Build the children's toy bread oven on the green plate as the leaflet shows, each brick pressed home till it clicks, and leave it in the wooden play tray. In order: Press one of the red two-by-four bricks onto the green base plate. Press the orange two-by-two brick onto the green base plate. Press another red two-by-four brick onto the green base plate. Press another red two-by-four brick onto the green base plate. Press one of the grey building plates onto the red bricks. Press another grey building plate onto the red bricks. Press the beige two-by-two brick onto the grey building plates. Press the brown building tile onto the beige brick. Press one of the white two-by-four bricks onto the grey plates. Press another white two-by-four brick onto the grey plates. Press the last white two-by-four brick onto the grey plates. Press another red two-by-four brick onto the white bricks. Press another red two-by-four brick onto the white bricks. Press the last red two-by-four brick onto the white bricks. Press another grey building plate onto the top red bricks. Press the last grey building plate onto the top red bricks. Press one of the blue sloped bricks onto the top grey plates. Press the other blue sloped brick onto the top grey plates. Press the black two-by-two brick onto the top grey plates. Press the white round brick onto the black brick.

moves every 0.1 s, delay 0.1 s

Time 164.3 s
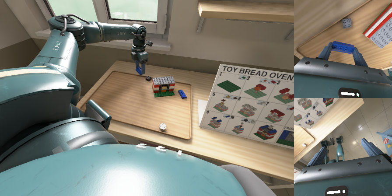C548 R610544258499600501576501435110e602484183 L495596394500600499546499411063e439529346 E540548

L546494465500522499500e517491503
L539498470499518499500
L531501476499514500500
L521503484499510500500
L512506490500506499500
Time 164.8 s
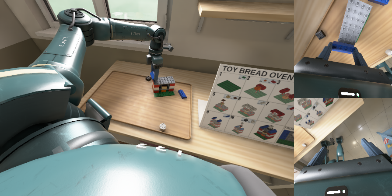C548 R610544258499600501576501435110e602484183 L513595380500600499517499401063e448526347 E540548

L505508495500503499500
L502509499
L500506501
L500503501
hold
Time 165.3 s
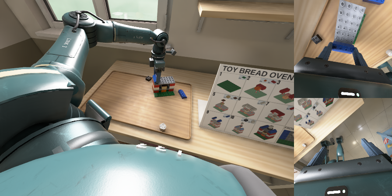C548 R610544258499600501576501435110e602484183 L515598379501600499514499401063e448527347 E540548

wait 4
L500502500
L500503500
L500504500
L500503500
L500503500
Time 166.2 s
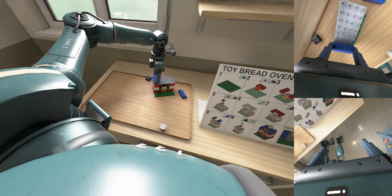C548 R610544258499600501576501435110e602484183 L515599379501600499514499401063e449528347 E540548

L500502500
L500502500
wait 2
L500506500
L500511500499501500500
L499515500
L499518500499500501500
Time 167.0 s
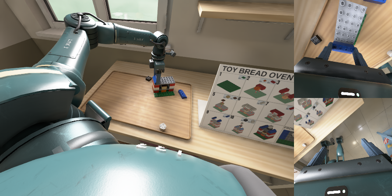C548 R610544259500600501576501435110e602484184 L515600379501600499514499401063e449529348 E540548

L499516500
L499516500
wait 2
L499508500
L499502500500500500511
L499500500
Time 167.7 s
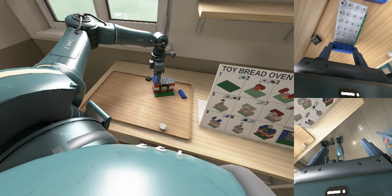C548 R610544259499600501576501435110e602484184 L515600379501600499514499401063e449528348 E540548

hold
hold
hold
hold
L500491500
